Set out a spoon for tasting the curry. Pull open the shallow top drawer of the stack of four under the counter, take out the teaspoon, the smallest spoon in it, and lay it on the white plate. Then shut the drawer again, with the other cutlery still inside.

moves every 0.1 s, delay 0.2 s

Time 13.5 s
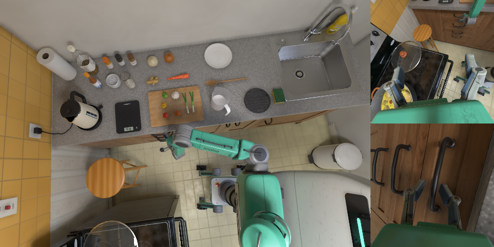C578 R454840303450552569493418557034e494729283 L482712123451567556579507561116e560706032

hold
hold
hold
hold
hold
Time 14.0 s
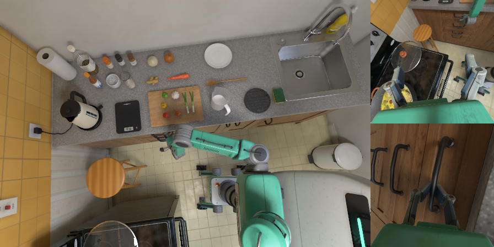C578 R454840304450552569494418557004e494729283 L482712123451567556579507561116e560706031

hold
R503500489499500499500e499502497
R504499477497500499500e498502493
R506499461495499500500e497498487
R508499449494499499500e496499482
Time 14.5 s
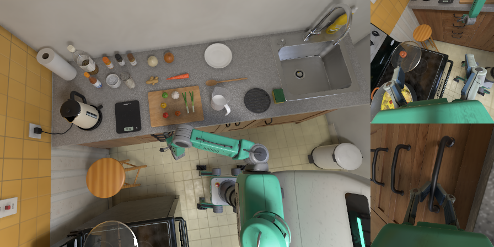C578 R454840303451552570494418557004e494729283 L482712123451567556579507561116e560706032

R509499445494499498500
R508499447493499499500
R508499449491499499500
R508499450491499499500
R508499450491500499500e498501484
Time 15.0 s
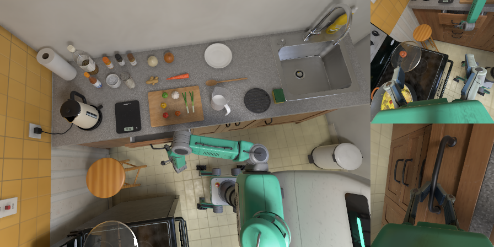C578 R457840277451561562492426566003e492728274 L482712123451567556579507561116e560706031

R508499450491500499500e498503486
R508498451490500499500
R508498451490499499500
R508498450491499499500
R509498450491500500500
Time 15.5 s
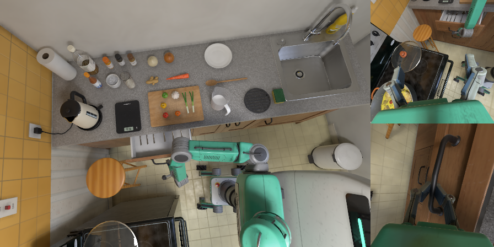C578 R460840252453571552490437577002e491728266 L482712123451567556579507561116e560706031

R509497451490500500500e500505484
R509497451490499499500e500508486
R509497451491499499500
R509497450491500499500
R509496450490500500500
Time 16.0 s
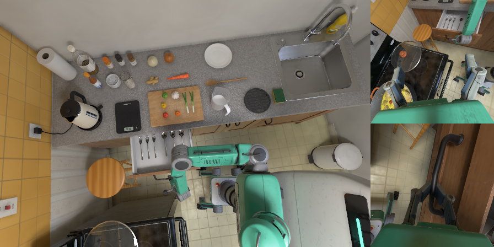C578 R463841225454580539489452587002e491730257 L482713123451567556579507561116e560706032

R509496450490499500500
R509496453491499499500
R508495457491500499500
R507495466493500500500
R506495476495499501500e501506492
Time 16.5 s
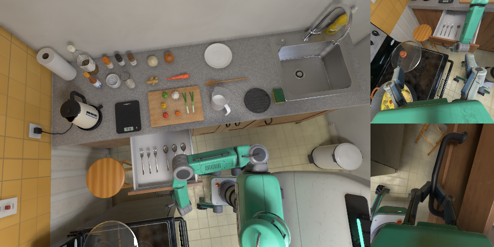C578 R467841196457587524488468594001e491734245 L482712123451567556579507561116e560706032

R504495488
hold
hold
R503494499
R503494497500500501521
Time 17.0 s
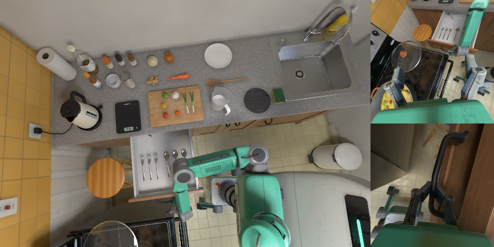C578 R468841187457588518487474596000e492737241 L482712122451567556579507561116e560706032

R504494496
R504493498
R503493500
R500496502
R500497502
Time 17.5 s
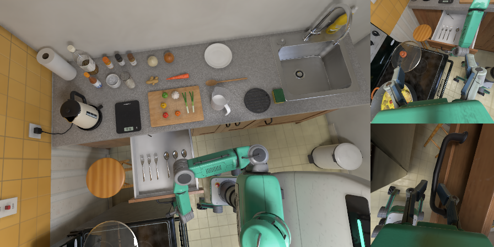C578 R469840185456588518487474596027e492737240 L482712122451566556579507561116e560705032

R502496502
R505492502
R507485501
R509471498
R511458497
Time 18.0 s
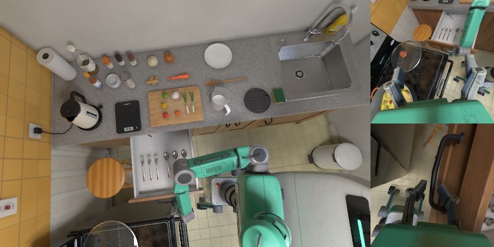C578 R470837186456588518488474596027e492735240 L482712123451567556579507561116e559705032

R508450501500501500500
R501450508500502500500
R493462523500505502500
R486477538499509505500e500484529
R482492546499512507500e498496531
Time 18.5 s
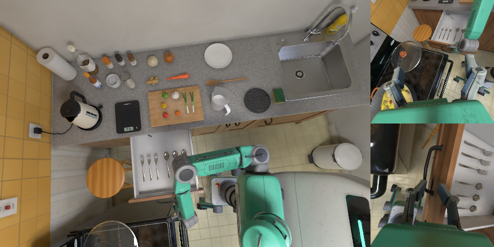C578 R473814187456588519490474596027e493719245 L482712122451566556579507561116e559705032

R481503549499514507500
R481507549499514507500
R481508549500513507500
R481508549500513508500
R482507549499514508500
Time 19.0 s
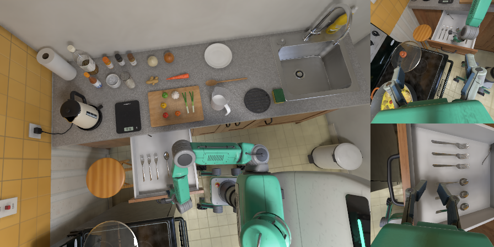C578 R463814212451583528515477596027e493715261 L482712123451567556579507561116e559705032

R482507549499514507500e501509526
R481508549499513507500e501512524
R481508549499513508500e502510523
R482507549499513508503e503510523
R482507548499513507500
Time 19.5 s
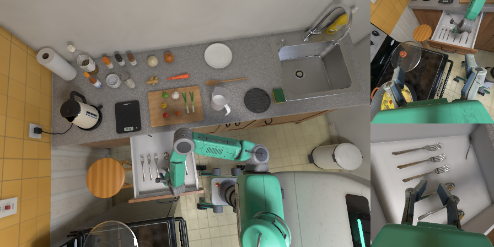C578 R452819239449576540542482589027e494718276 L482712123451566556579507561116e560706032

R482507548499513507500
R482507548500513508500
R482507548499513508500
R482509548499513507500
R481510547499512507500e503517514
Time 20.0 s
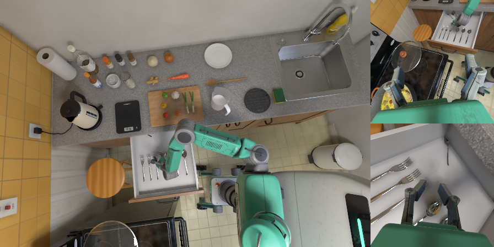C578 R442823265450569552565491575030e496723288 L482712123451567556579507561116e560706032

R481513544499510506500e502520511
R481517540499507504500e502522509
R481520534500504503500
R483520528500502502500
R487517520
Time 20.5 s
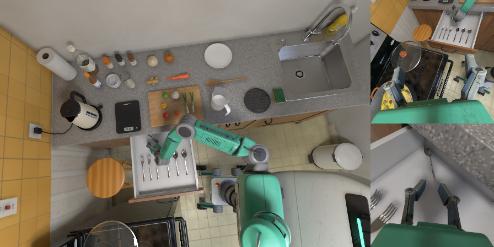C578 R431832290454566560579499562030e498732296 L482712123451567556579507561116e560706032

R491513513
R495506506
R499501502
R501499500
hold
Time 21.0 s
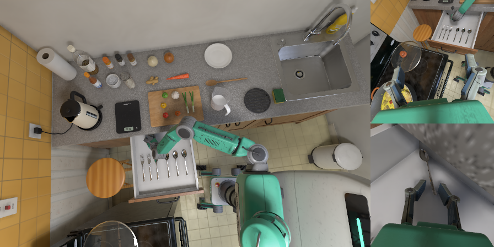C578 R425839298454565560580500561030e498740295 L482712123451567556579507561116e560706032

hold
hold
R502498500
R502497500
hold
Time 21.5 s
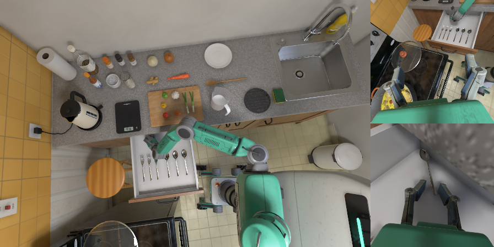C578 R425839298454565560579500561030e498740295 L482712123451567556579507561116e560706032

hold
hold
R498503506
R495507510
R495507510
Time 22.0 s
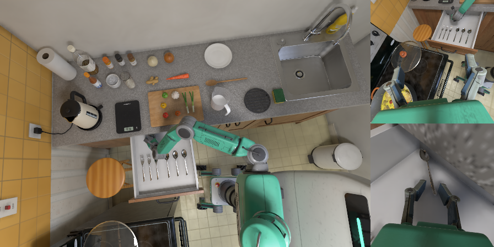C578 R425839298454565560579500561030e498740295 L482712123451567556579507561116e560706032

R496505507500500500500
R497504505
R498502503
R497500499498500499500
R494499495496500498500
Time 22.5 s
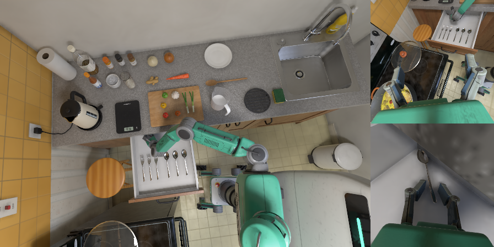C578 R422843302454565561580500561030e498744295 L482712123451567556579507561116e560706032

R492499491495500496500
R490499490495500496500
R488499490495500497500
R489499492496500497500
R491499493497500498500
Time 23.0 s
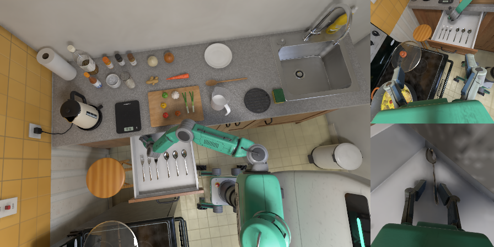C578 R417843298458572556580500560030e497745292 L482712123451567556579507561116e560706032

R493499495498500499500
R496499498
hold
hold
R500498504502498502500
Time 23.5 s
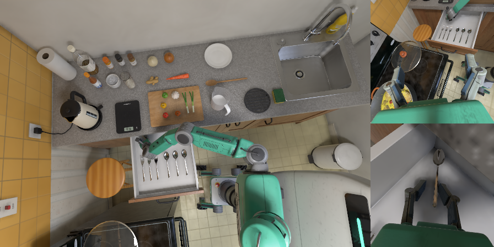C578 R413843295460575553580500560030e496747289 L482712123451567556579507561116e560706032

R499497507504496503500
R499497509505495504500
R500498509505495505500
R500499508504496505500
R500500506504497503500
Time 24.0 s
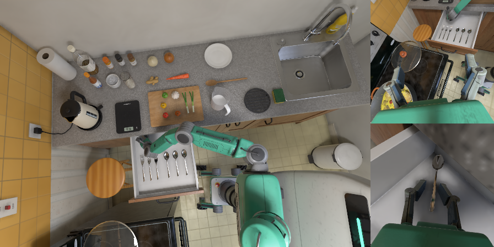C578 R412843298453570555576500565030e496747290 L482712123451567556579507561116e560706032

R500500504502498502500
R501499501
hold
R501499501500500500470
hold
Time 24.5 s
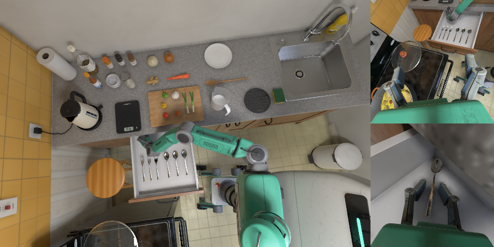C578 R412843299448565555573500568030e496747290 L482712123451567556579507561116e560706032

hold
hold
hold
hold
hold
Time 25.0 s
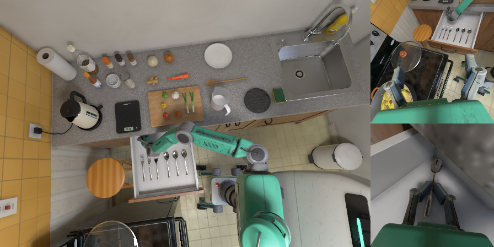C578 R412843299448565556573500568007e496747290 L482712123451567556579507561116e560706032

hold
R508491494
R515482487
R519478481
R523478476499501499500
